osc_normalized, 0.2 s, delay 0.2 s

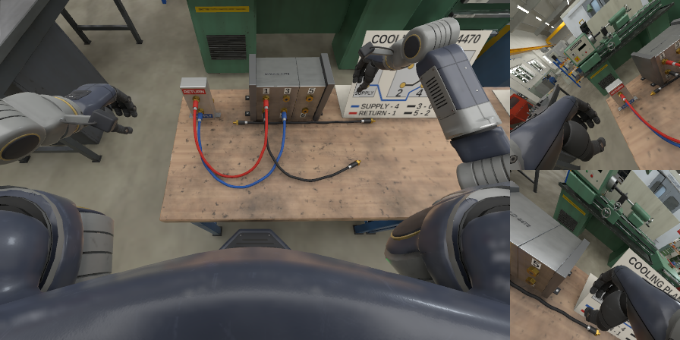R 605 -341 1063, 0 0 -100, 100 0 0, 26, tips 15 27 124, 21 67 125, 4 68 126, -12 68 121, -28 70 109. L 383 297 1154, 20 0 -98, -98 -1 -20, 26, tips 15 -26 124, 21 -67 125, 4 -67 125, -13 -68 121, -27 -70 109. Base. Head 0 66. Camera 92 -2 1520, 41 0 -91, 0 -100 0

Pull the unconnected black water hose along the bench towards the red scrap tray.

[0.001, 0.013, -0.042, 0.000, 0.000, 0.000, 0.45, 0.000, 0.000, 0.000, 0.000, 0.000, 0.000, 0.000, 0.000, 0.000, 0.000, 0.000, 0.000, 0.000, 0.000, 0.000, 0.000, 0.010, -0.002, 0.000, 0.000, 0.000, 0.46, 0.000, 0.000, 0.000, 0.000, 0.000, 0.000, 0.000, 0.000, 0.000, 0.000, 0.000, 0.000, 0.000, 0.000, 0.000, 0.000, 0.000, 0.000, 0.000, 0.000]
